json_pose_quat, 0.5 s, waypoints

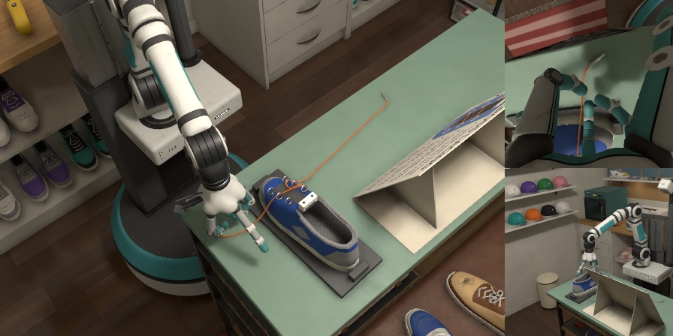R 529 -121 41, 10 0 -99, -34 94 -4, 18, tips 0 -17 133, 113 -36 129, 10 14 133, -10 14 133, -113 -36 129. Base. Camera 1087 -420 1114, -48 33 -81, 66 75 -8
{"arm": {"position": [0.529, -0.121, 0.041], "rotation": [0.050, -0.173, 0.984, -0.011], "gripper": 0.018, "thumb": [0.000, -0.017, 0.133], "index": [0.113, -0.036, 0.129], "middle": [0.010, 0.014, 0.133], "ring": [-0.010, 0.014, 0.133], "little": [-0.113, -0.036, 0.129]}, "base": [0.000, 0.000, 0.000]}

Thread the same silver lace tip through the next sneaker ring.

{"arm": {"position": [0.518, -0.152, 0.000], "rotation": [-0.002, -0.276, 0.961, 0.000], "middle": [0.010, 0.013, 0.133], "little": [-0.113, -0.037, 0.128]}}
